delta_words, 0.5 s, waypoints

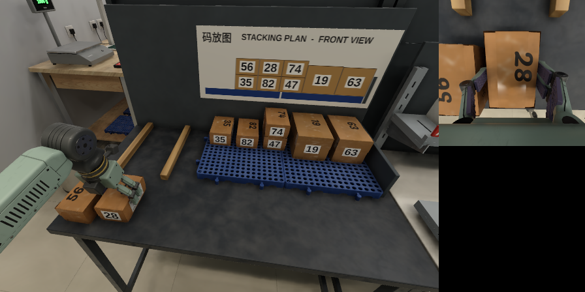R -290 486 397, 3 97 26, 99 0 -13, 88. Base. Head -1 38. Camera 1353, 0 61 79, 100 0 0

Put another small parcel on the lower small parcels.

R right 0 tipaway 0 close 7 B500500500 E499500
